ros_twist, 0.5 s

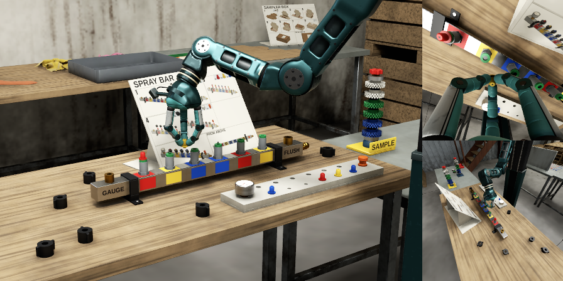R 538 157 141, -1 0 -100, -31 -95 1, 8, tips 0 -13 151, 10 6 152, -11 6 152. Base. Camera -575 1468 647, 59 -76 -28, -79 -62 0

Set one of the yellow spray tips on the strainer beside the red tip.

twist: {linear: {x: 0.059, y: 0.040, z: 0.005}, angular: {x: 0.00, y: 0.00, z: 0.00}}
gripper: {position: 0.000}
thumb: {thumb_x: 0.000, thumb_y: 0.000, thumb_z: 0.000}
index: {index_x: 0.000, index_y: 0.000, index_z: 0.000}
middle: {middle_x: 0.000, middle_y: 0.000, middle_z: 0.000}
cmd_vel: {linear: {x: 0.000, y: 0.000}, angular: {z: 0.000}}
